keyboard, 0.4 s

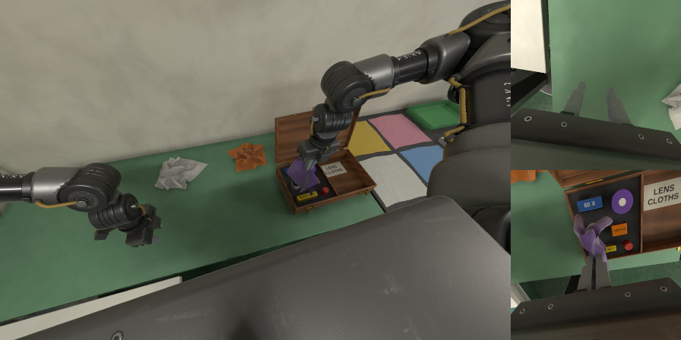R 189 486 350, 0 100 0, 95 0 31, 3. L -330 598 149, 1 100 0, -20 0 98, 36. Base. Camera 709, 0 83 56, 100 0 0

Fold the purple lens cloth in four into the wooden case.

R> d81 r1 w29 e1 z2
